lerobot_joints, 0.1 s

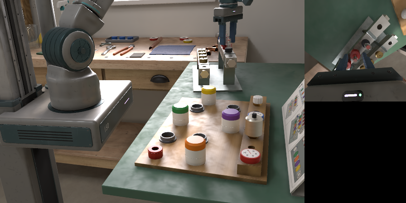R joints -59 41 -26 77 18 66 71, 493 415 153, -1 0 -100, -63 -78 0, 45. Torso joints 551. Base. Camera 484 -824 397, -21 91 -36, 98 21 -6
{"j1.pos": -59.2, "j2.pos": 41.2, "j3.pos": -25.8, "j4.pos": 76.6, "j5.pos": 18.5, "j6.pos": 66.5, "j7.pos": 70.6, "grip.pos": 41, "t1.pos": 550.9, "forward.pos": 0.0, "left.pos": 0.0, "turn_left.pos": 0.0}

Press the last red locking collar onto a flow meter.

{"j1.pos": -59.3, "j2.pos": 37.7, "j3.pos": -26.4, "j4.pos": 76.3, "j5.pos": 17.1, "j6.pos": 70.1, "j7.pos": 70.4, "grip.pos": 41, "t1.pos": 550.9, "forward.pos": 0.0, "left.pos": 0.0, "turn_left.pos": 0.0}
